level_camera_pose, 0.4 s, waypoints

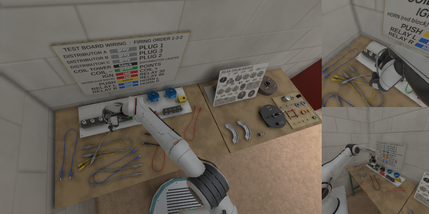R -214 836 266, -30 83 -47, -55 26 80, 9, tips 24 45 154, 25 89 157, 8 62 105, -14 57 94, -30 55 85. Base. Camera 989, 10 89 44, 99 -11 0
R447709317470583453445526580009t500500500i500500500m500500500r500500500l500500500 B500500500

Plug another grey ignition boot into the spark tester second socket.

R442711318490597476422507562009l501500500
